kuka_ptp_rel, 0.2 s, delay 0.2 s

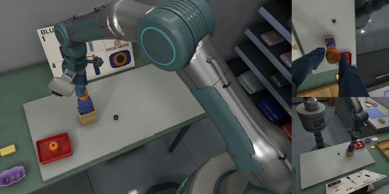R joints -6 52 78 11 58 -47, 647 108 282, -16 14 -98, -72 66 21, 41. Torso joints 398. Base. Camera 219 310 1015, 30 -43 -85, -69 -71 12

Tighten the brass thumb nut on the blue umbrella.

PTP_REL {A1 -1.19, A2 0.44, A3 -0.85, A4 -5.60, A5 1.24, A6 -21.48}
